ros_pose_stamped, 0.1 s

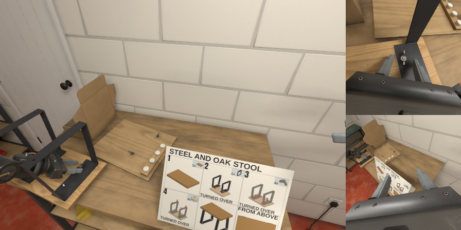R 483 -319 471, 58 58 -57, 71 -70 0, 70. L 534 553 50, 57 -41 -71, -59 -81 0, 50. Base. Camera 137 15 727, 78 14 -60, 18 -98 0
right_pose: {position: {x: 0.4827, y: -0.3186, z: 0.4705}, orientation: {x: -0.819, y: -0.341, z: -0.427, w: 0.177}}
right_gripper: {position: 0.0698}
left_pose: {position: {x: 0.5339, y: 0.5528, z: 0.0500}, orientation: {x: 0.879, y: -0.285, z: 0.363, w: 0.118}}
left_gripper: {position: 0.0503}
base: {forward: 0.0000, left: 0.0000, turn_left: 0.000}

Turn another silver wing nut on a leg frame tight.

right_pose: {position: {x: 0.4818, y: -0.3182, z: 0.4710}, orientation: {x: -0.818, y: -0.341, z: -0.427, w: 0.177}}
left_pose: {position: {x: 0.5328, y: 0.5537, z: 0.0499}, orientation: {x: 0.879, y: -0.285, z: 0.363, w: 0.118}}
left_gripper: {position: 0.0103}
